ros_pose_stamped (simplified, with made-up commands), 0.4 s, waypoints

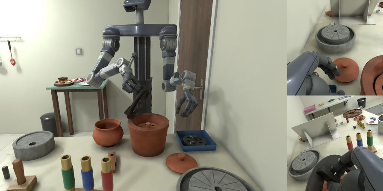R 548 71 1096, 29 74 -60, 93 -36 0, 6, tips 15 34 124, 23 56 125, 6 56 125, -10 43 56, -22 42 51. L 520 276 974, 28 -47 -84, -86 -50 0, 30, tips 15 -24 124, 23 -69 125, 6 -70 125, -10 -40 66, -22 -39 59. Base. Camera 1388 185 1315, -95 -11 -28, -12 99 -1
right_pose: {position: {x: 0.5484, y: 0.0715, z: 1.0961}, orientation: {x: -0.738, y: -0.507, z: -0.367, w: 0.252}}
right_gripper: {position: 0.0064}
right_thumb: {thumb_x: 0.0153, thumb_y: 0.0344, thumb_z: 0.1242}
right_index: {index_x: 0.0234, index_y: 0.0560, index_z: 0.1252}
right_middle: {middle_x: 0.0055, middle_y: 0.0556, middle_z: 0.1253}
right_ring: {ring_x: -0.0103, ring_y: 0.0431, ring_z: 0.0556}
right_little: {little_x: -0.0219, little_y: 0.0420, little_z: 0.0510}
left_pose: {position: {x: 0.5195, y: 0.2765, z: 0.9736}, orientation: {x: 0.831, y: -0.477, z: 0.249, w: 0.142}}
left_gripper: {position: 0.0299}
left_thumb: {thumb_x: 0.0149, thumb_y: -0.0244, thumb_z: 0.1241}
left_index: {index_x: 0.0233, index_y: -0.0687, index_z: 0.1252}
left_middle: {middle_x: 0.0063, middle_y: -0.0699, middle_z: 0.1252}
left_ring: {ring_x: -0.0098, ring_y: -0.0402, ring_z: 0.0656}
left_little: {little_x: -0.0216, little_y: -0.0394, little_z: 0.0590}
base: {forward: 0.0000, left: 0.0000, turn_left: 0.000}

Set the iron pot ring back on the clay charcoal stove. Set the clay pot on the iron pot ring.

right_pose: {position: {x: 0.5636, y: 0.1135, z: 1.0661}, orientation: {x: -0.776, y: -0.529, z: -0.283, w: 0.194}}
right_gripper: {position: 0.0000}
right_thumb: {thumb_x: 0.0195, thumb_y: 0.0595, thumb_z: 0.1141}
right_index: {index_x: 0.0213, index_y: 0.0452, index_z: 0.1204}
right_middle: {middle_x: 0.0051, middle_y: 0.0428, middle_z: 0.1182}
right_ring: {ring_x: -0.0106, ring_y: 0.0426, ring_z: 0.0559}
right_little: {little_x: -0.0212, little_y: 0.0411, little_z: 0.0517}
left_pose: {position: {x: 0.5195, y: 0.2765, z: 0.9736}, orientation: {x: 0.831, y: -0.477, z: 0.248, w: 0.142}}
left_gripper: {position: 0.0303}
left_thumb: {thumb_x: 0.0150, thumb_y: -0.0243, thumb_z: 0.1240}
left_index: {index_x: 0.0237, index_y: -0.0687, index_z: 0.1252}
left_ring: {ring_x: -0.0099, ring_y: -0.0404, ring_z: 0.0654}
left_little: {little_x: -0.0214, little_y: -0.0394, little_z: 0.0591}
base: {forward: -0.0001, left: 0.0005, turn_left: 0.000}
